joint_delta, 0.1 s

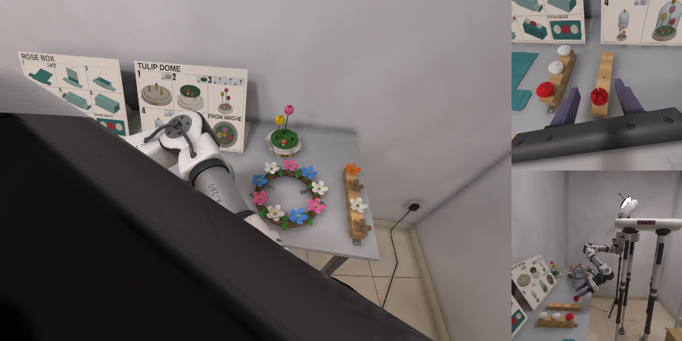R joints -56 94 -107 92 -140 96 108, 293 651 118, 67 52 -53, 66 -74 10, 56. Torso joints 650. Base. Head 34 52. Camera 232 42 635, 51 35 -78, 56 -83 0

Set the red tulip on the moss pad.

R499484487485486484504497
